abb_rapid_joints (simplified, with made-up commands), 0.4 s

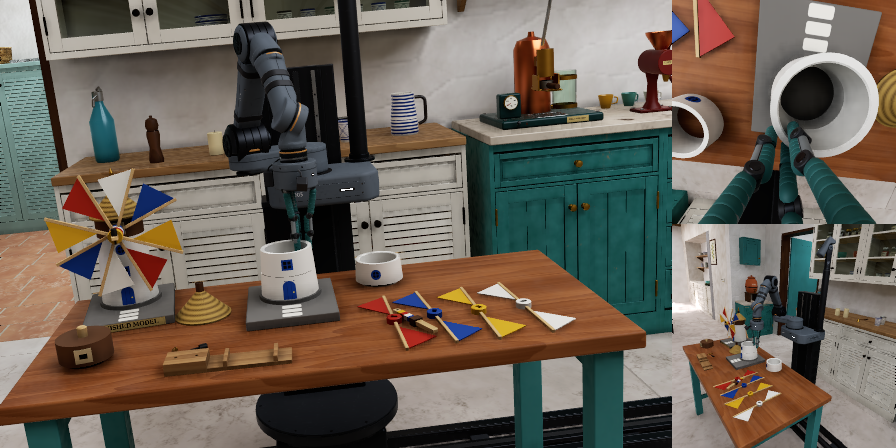R joints 67 -89 22 123 -12 40 143, 407 -33 125, 1 -1 -100, 77 -64 1, 16. Torso joints 691. Base. Camera 2079 -60 583, -97 6 -24, 9 99 -9
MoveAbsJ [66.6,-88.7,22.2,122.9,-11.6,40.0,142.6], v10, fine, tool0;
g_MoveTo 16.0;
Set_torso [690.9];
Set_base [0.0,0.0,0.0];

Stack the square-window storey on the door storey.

MoveAbsJ [66.8,-88.9,23.1,123.2,-11.6,38.6,143.3], v10, fine, tool0;
g_MoveTo 9.7;
Set_base [0.0,0.2,0.0];
